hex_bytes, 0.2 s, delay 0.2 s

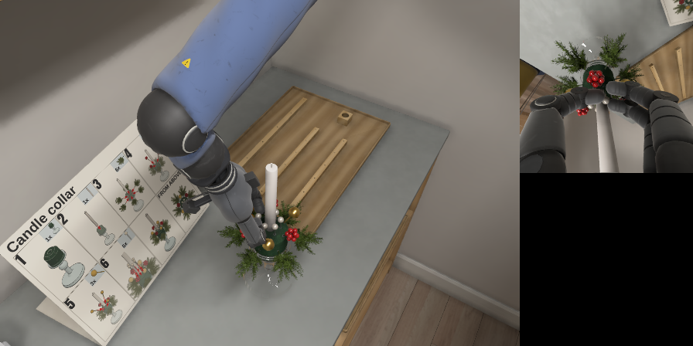R -10 681 515, 31 92 24, -26 -16 95, 3, tips 0 -15 158, 15 9 159, -15 13 161. Base. Camera 898, 0 73 68, 100 0 0

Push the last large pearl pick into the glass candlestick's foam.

800800800800800800EE4800800800800800800800800800800800800
